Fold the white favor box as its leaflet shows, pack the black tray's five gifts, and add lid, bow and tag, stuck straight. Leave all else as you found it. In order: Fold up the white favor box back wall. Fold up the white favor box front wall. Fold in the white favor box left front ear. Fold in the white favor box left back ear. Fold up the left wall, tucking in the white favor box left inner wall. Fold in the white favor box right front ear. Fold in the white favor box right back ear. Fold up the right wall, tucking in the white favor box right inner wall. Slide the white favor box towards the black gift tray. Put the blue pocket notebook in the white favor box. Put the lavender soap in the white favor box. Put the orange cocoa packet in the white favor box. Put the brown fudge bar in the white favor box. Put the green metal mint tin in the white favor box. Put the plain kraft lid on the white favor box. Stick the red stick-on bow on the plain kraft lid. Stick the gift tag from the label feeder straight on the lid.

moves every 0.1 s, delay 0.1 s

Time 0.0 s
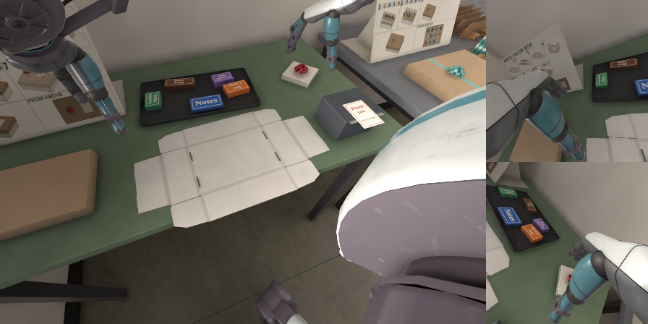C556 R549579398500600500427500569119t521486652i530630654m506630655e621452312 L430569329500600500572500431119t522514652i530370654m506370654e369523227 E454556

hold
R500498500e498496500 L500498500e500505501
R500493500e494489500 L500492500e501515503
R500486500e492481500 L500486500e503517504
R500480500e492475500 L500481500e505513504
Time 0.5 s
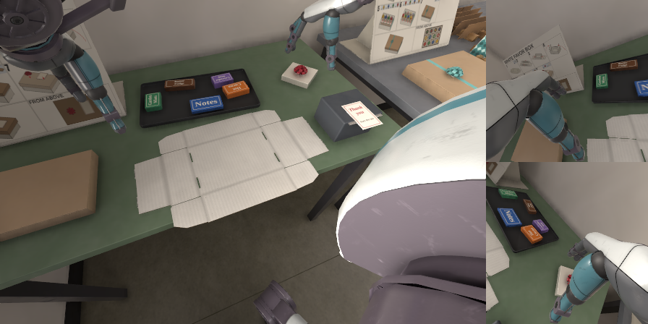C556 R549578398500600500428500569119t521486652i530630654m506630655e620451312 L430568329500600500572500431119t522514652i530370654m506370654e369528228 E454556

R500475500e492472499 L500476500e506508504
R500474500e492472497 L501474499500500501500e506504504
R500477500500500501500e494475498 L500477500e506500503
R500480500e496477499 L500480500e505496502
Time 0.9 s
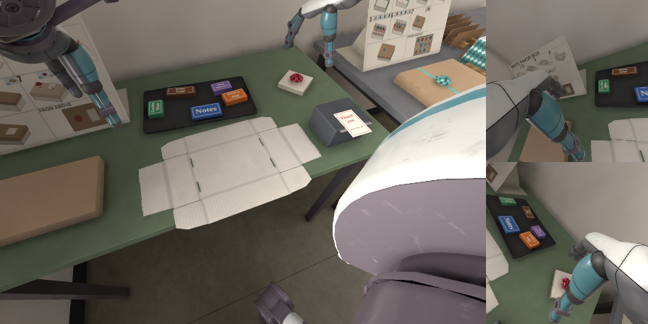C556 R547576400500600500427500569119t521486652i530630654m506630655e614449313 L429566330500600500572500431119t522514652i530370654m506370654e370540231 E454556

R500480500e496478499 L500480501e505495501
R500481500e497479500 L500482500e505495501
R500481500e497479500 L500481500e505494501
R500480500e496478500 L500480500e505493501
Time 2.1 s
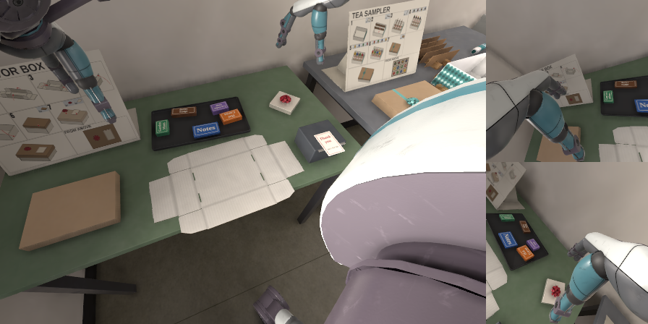C556 R542578405499600500428500569119t521486652i530630654m506630655e604447318 L423568335500600500572500431119t522514652i530370654m506370654e373562238 E454556

hold
hold
L500498500500500500500
R500498500
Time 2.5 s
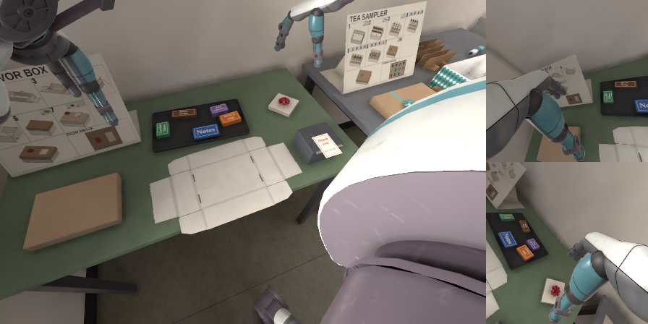C556 R542580405500600500428500569119t521486652i530630654m506630655e602446320 L423570336500600500572500431119t522514652i530370654m506370654e375567239 E454556

R500499500
E510498
E534493
E568487
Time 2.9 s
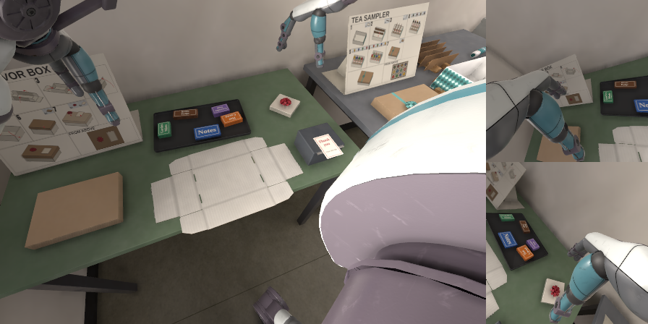C556 R546580404500600500429500570119t521486652i530630654m506630655e604446318 L425570337501600500571500430119t522514652i530370654m506370654e375567242 E455556

E600481
E620477
E625476
E611479
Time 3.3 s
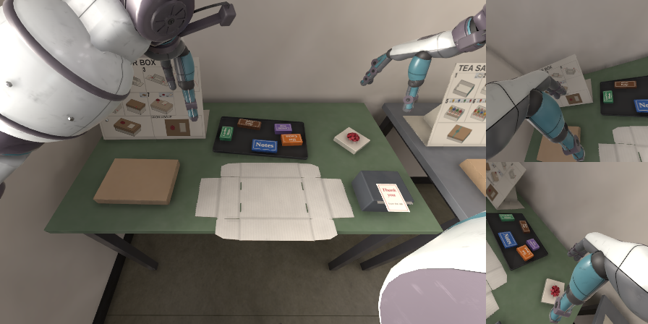C551 R612581370500600500464500593119t521486652i530630654m506630655e630448267 L474572358500600500536500407119t522514652i530370654m506370654e390569291 E479551

E583484
hold
hold
hold
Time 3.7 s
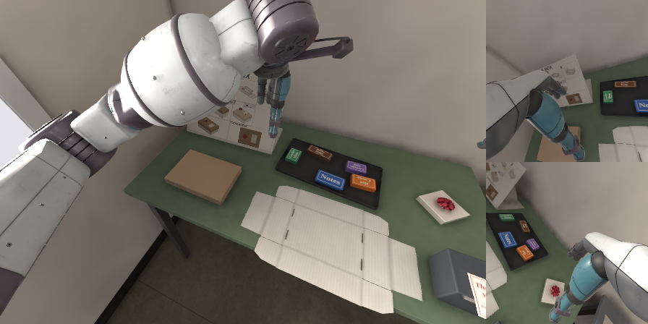C547 R652583324500600500498500600119t521486652i530630654m506630655e634449221 L519573359500600500502500400119t522514652i530370654m506370654e417570325 E499547

hold
hold
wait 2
B498500498
B491502492
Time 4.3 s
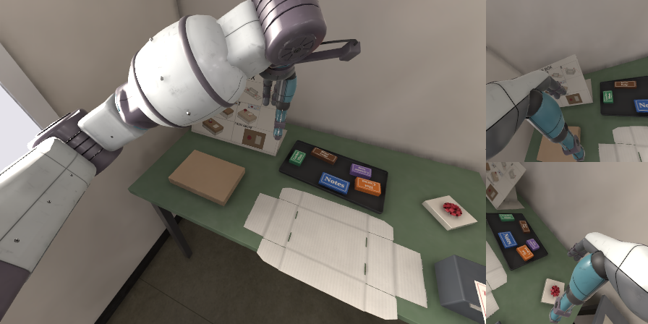C547 R653583322500600500499500600119t521486652i530630654m506630655e634449219 L521573359500600500501500400119t522514652i530370654m506370654e418570326 E500547

B480506481
B468510469
B457513459
B449516452
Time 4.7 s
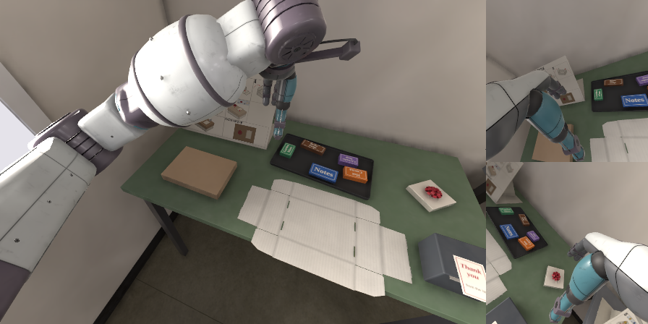C547 R653583321500600499499501600119t521486652i530630654m506630655e634449222 L521573359500600499501499400119t522514652i530370654m506370654e416570326 E500547

B443518446
B440519443
B440519442
B442519444
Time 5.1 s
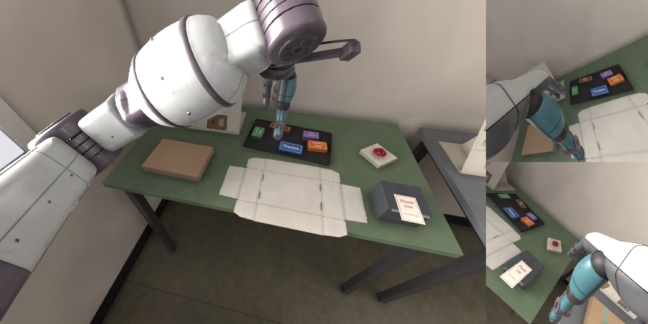C547 R653583322500600500499500600119t521486652i530630654m506630655e634449225 L521573359500600499501499400119t522514652i530370654m506370654e416570328 E500547

B446517447
B452515453
B460512462
B471509472
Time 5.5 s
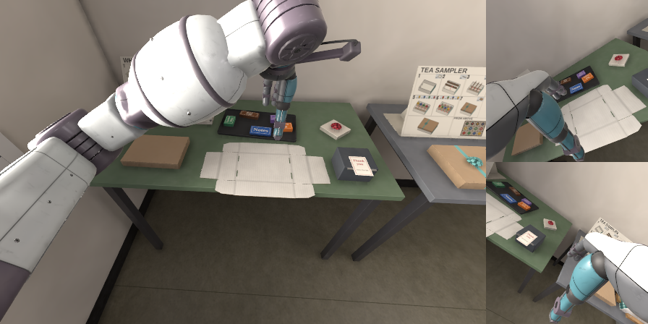C547 R653582322500600501499499600119t521486652i530630654m506630655e634450224 L521572359500600500501500400119t522514652i530370654m506370654e417570328 E500547

B482505482
hold
hold
hold
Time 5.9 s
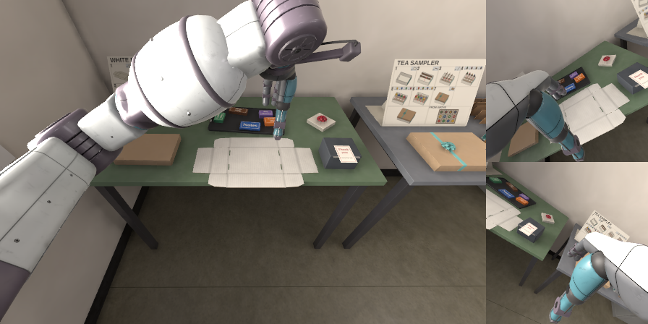C547 R653582322500600501499499600119t521486652i530630654m506630655e634450219 L521572359500600500501500400119t522514652i530370654m506370654e418570327 E500547

hold
hold
hold
hold
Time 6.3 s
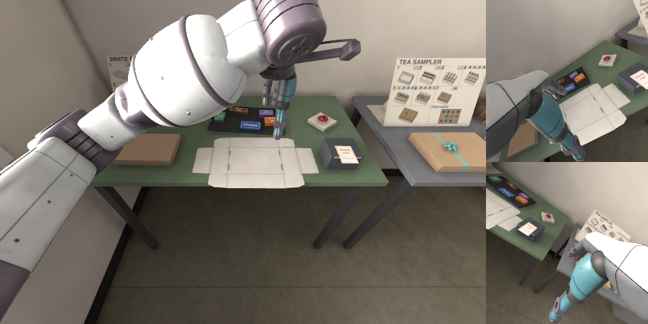C547 R653583322500600500499500600119t521486652i530630654m506630655e634449219 L521573359500600500501500400119t522514652i530370654m506370654e418570326 E500547

hold
hold
hold
hold
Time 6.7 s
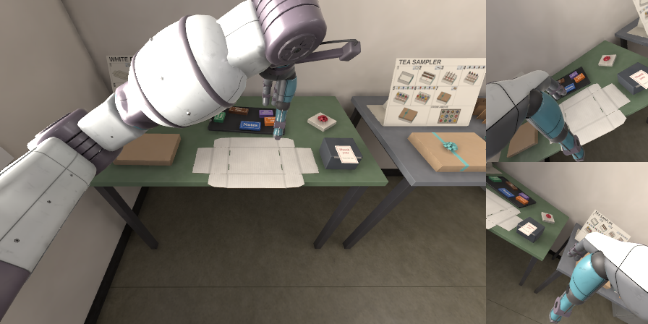C547 R653583322500600500499500600119t521486652i530630654m506630655e634449219 L521573359500600500501500400119t522514652i530370654m506370654e418570326 E500547

hold
R501500501501500500500
R502501503
R502502504502501500500
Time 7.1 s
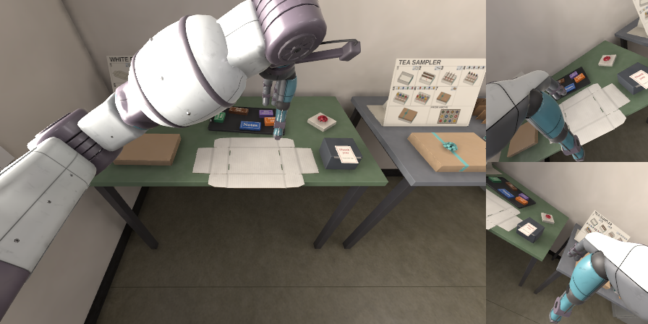C547 R654583322500600501499499600119t521486652i530630654m506630655e635450219 L521573359500600500501500400119t522514652i530370654m506370654e418570326 E500547

R502502505503501500500
R503502506504501500500
R504502507504501500500
R505503509504501500500
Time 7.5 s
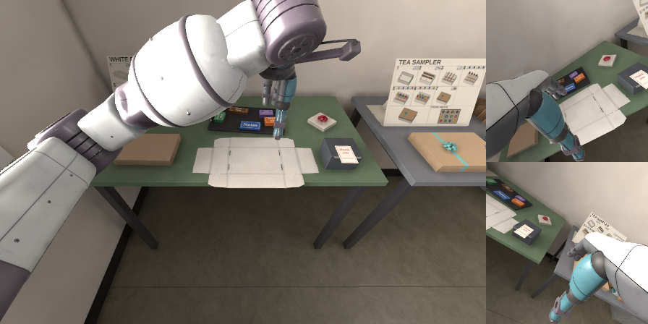C547 R655583325500600505500495600119t521486652i530630654m506630655e638453217 L521573359500600500501500400119t522514652i530370654m506370654e418570326 E500547

R505504511505501499500
R505504511506501499500
R506504512506502500500
R506504513506502500500
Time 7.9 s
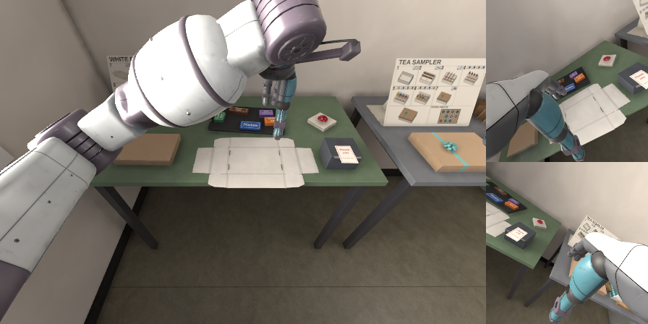C547 R657585330501599513502487599119t521486652i530630654m506630655e644459213 L521573359500600500501500400119t522514652i530370654m506370654e418570326 E500547

R505505514507502499500
R505506515507503499500
R505507516506503500500e521530492
R504507517506503500500e521534492
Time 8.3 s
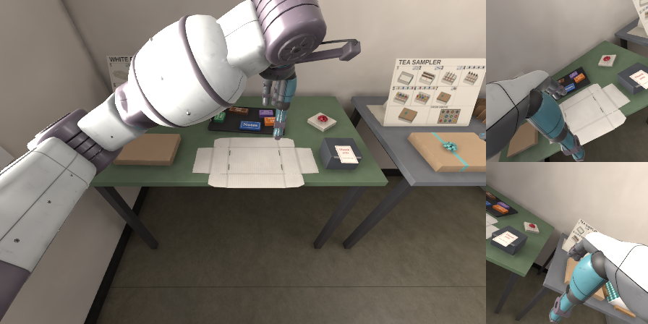C547 R659587337502598522506478597119t521486652i530630654m506630655e652469210 L521573359500600500501500400119t522514652i530370654m506370654e418570326 E500547

R503508518506504500500e521536493
R502509519506504499500
R501508520506504499500
R499510520505503500500e519541498
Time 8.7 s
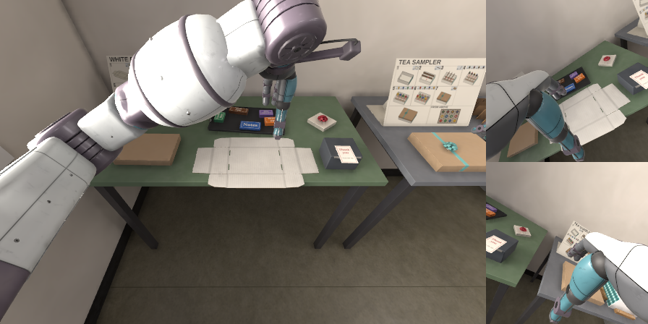C547 R660590345503595530511470595119t521486652i530630654m506630655e661484208 L521573359500600500501500400119t522514652i530370654m506370654e418570326 E500547

R497510521505503500500e519546499
R495511522504504501500e517546503
R493511523503504501500e515546506
R490511524502503500500e513546510
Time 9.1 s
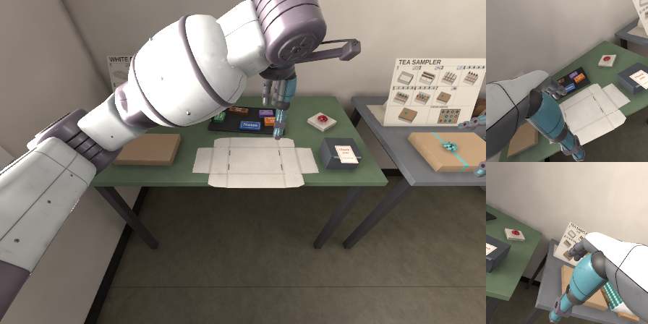C547 R659595355504594535516465592119t521486652i530630654m506630655e668502209 L521573359500600500501500400119t522514652i530370654m506370654e418570326 E500547

R487510524502502500500e511546512
R484510524501502501500e509546514
R480510525e507547517
R477510525500501501500
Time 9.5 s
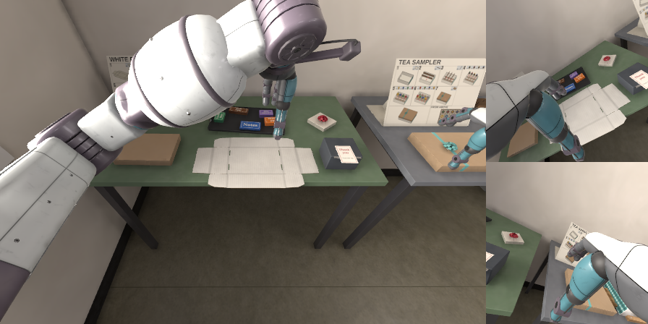C547 R653599365504593537520463591119t521486652i530630654m506630655e673521214 L521573359500600500501500400119t522514652i530370654m506370654e418570326 E500547

R475508526499501502500
R473508526498500501500
R470506525498499501500
R469505524497498501500e495536530
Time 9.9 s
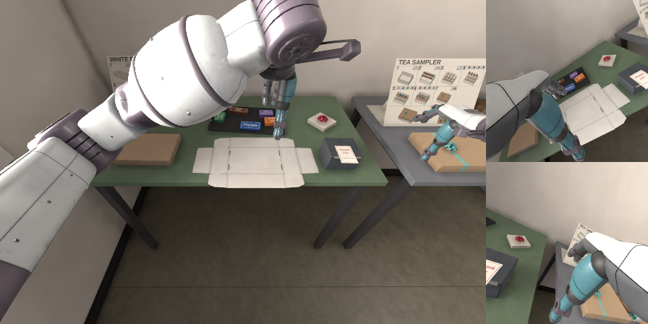C547 R641603376502594534521466592119t521486652i530630654m506630655e674540225 L521573359500600500501500400119t522514652i530370654m506370654e418570326 E500547

R469504523496498501500
R468502523496497500500
R468503521495497500500
R470501520494497499500
